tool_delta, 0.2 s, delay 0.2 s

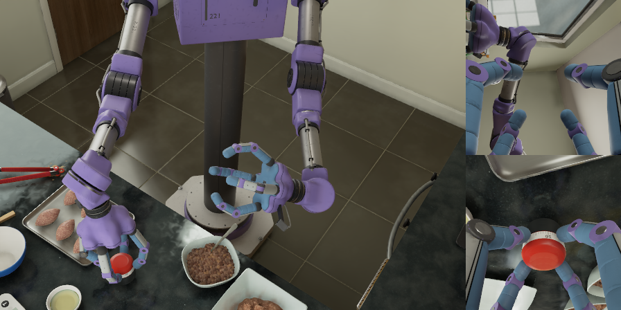R -228 1144 698, 18 97 -17, 98 -19 -1, 57, tips 0 -38 178, 38 0 178, 0 39 178, -38 0 179. L 20 936 814, -90 -41 -14, 37 -55 -74, 85, tips 0 53 179, 52 0 179, 0 -52 179, -52 0 179. Camera 1213, 3 73 69, 100 -4 0

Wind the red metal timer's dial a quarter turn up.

R501532415481503503485t500508497i487500495m500487495r514501495 L500500500500500500501t500500500i500500500m500500500r500500500
